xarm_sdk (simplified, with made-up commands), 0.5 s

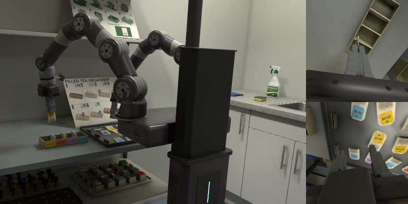R 439 36 108, -11 24 -96, 28 -92 -27, 50. L 468 365 167, 12 -15 -98, -95 -31 -7, 1. Base. Camera -887 774 475, 79 -58 -18, -58 -81 5
right.set_servo_cartesian([439.1, 36.4, 108.3, -164.6, 2.0, 17.7])
right.set_gripper_position(455)
left.set_servo_cartesian([467.7, 365.0, 167.1, -176.0, -10.2, -72.4])
left.set_gripper_position(12)
base.move(0.0, 0.0, 0.0)

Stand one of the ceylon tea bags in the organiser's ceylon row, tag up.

right.set_servo_cartesian([419.5, -0.2, 63.5, -179.4, 7.5, -10.8])
left.set_servo_cartesian([468.0, 388.6, 127.8, -175.7, -0.3, -89.8])
left.set_gripper_position(0)
